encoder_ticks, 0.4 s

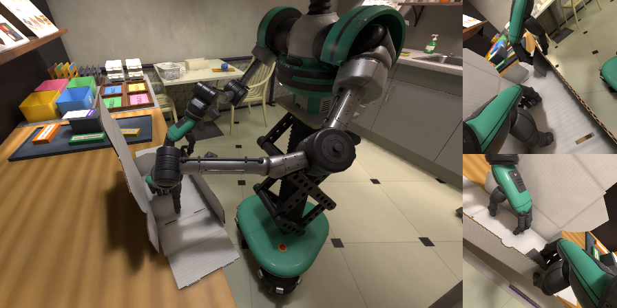R joints 40 7 -50 96 7 -87 42, 501 47 875, -1 -2 -100, 99 17 -1, 23, tips 14 32 121, 21 70 124, 4 71 124, -13 73 122, -27 75 109. L joints 48 32 -35 67 79 -78 -69, 558 194 837, 2 0 -100, -17 99 0, 67, tips 15 -5 124, 21 -88 125, 4 -87 125, -13 -88 122, -27 -90 109. Torso joints 279. Base. Camera 543 658 1291, -27 -78 -57, -94 33 0
2504,2122,1476,3138,2123,1063,2524,23,14,32,121,21,70,124,4,71,124,-13,73,122,-27,75,109,2598,2409,1649,2807,2949,1157,1264,67,15,-5,124,21,-88,125,4,-87,125,-13,-88,122,-27,-90,109,279,0,0,2048

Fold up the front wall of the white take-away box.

2506,2104,1466,3130,2111,1057,2534,0,19,59,112,20,50,119,4,60,122,-13,64,122,-27,67,109,2591,2400,1644,2777,2948,1164,1247,52,19,-13,125,20,-87,125,3,-84,127,-13,-88,121,-27,-91,109,278,0,0,2048
